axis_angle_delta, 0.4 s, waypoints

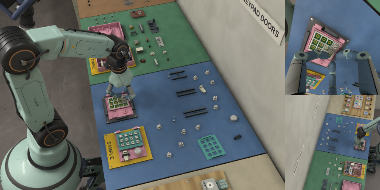R 291 108 46, 2 -1 -100, 100 1 2, 21, tips 0 -19 133, 16 9 132, -16 9 132. Base. Camera 239 -706 936, 10 66 -74, 97 -22 -6

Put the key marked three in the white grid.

position: 5.6 -15.0 0.8; rotation: 0.06 0.02 -1.00 15.4; gripper: 2.2; thumb: 0.0 0.0 0.0; index: 0.0 0.0 0.0; middle: 0.0 0.0 0.0
base: 0.0 0.0 0.0
